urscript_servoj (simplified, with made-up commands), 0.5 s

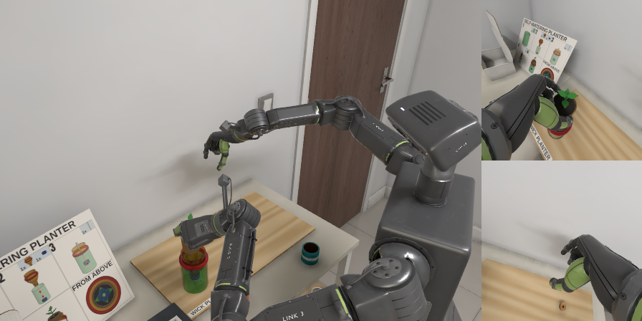R joints 103 34 -99 83 -118 62 -94, 666 -157 291, 22 25 -94, 91 -39 11, 39, tips 15 9 124, 15 84 126, 6 43 74, -10 40 66, -21 39 60. L joints 64 35 -64 112 22 -89 126, 578 107 228, 50 -46 -74, -67 -75 2, 35, tips 15 -13 124, 15 -83 125, 6 -45 65, -10 -42 57, -22 -41 52. Torso joints 459. Base. Camera 58 805 982, 40 -76 -52, -88 -47 1
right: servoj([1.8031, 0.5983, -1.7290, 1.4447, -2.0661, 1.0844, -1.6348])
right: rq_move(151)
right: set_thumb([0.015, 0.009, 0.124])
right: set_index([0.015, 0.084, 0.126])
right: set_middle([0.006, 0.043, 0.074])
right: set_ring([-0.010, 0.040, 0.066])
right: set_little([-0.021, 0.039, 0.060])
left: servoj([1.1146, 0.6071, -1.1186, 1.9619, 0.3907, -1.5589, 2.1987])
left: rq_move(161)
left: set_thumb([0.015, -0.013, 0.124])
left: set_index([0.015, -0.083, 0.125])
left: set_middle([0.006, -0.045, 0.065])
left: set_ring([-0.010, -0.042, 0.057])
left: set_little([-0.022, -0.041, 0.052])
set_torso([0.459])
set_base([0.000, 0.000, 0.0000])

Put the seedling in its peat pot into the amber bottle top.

right: rq_move(150)
right: set_thumb([0.015, 0.009, 0.125])
left: servoj([1.0852, 0.6081, -1.1309, 1.9658, 0.3542, -1.5430, 2.2147])
left: rq_move(201)
left: set_thumb([0.015, -0.021, 0.124])
left: set_index([0.015, -0.075, 0.125])
left: set_ring([-0.011, -0.042, 0.057])
left: set_little([-0.021, -0.041, 0.052])
set_base([0.000, 0.000, 0.0002])
